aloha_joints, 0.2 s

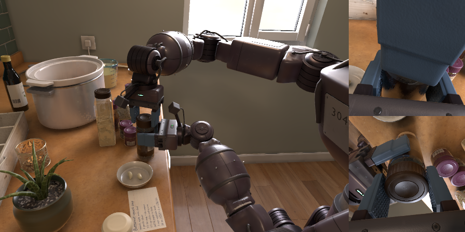R joints 97 60 -67 94 -86 93 169, 685 -180 136, 0 0 -100, 92 -39 0, 51. L joints 62 -1 -47 87 137 66 65, 692 -179 86, 99 -15 -3, -15 -99 0, 52. Torso joints 176. Camera 673 437 484, -10 -87 -48, -99 10 4
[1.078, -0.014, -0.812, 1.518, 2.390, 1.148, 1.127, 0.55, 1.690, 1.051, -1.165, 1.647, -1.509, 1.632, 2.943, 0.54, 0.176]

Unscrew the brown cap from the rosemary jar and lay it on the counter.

[1.079, -0.011, -0.811, 1.518, 2.395, 1.143, 1.126, 0.46, 1.689, 1.051, -1.163, 1.645, -1.506, 1.633, 2.902, 0.44, 0.176]
